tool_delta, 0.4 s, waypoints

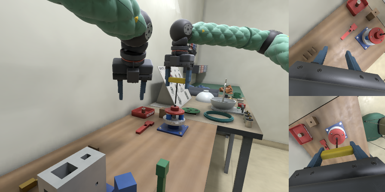R 139 84 624, 0 100 0, 76 0 -65, 79. L -38 107 483, -5 91 42, 99 0 12, 56. Camera 283, 1 22 98, 100 -4 0

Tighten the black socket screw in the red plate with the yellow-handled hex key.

R500500501500500399490 L500500500
